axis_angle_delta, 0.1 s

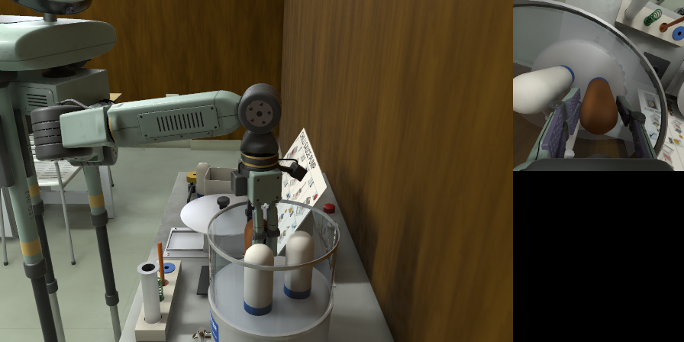R 743 -246 238, 0 0 -100, -58 81 0, 57. Base. Camera 930 -914 670, -25 88 -39, 96 28 2

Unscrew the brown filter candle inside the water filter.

position: 0.0 0.0 0.0; rotation: 0.00 0.00 -1.00 27.7
base: 0.0 0.0 0.0
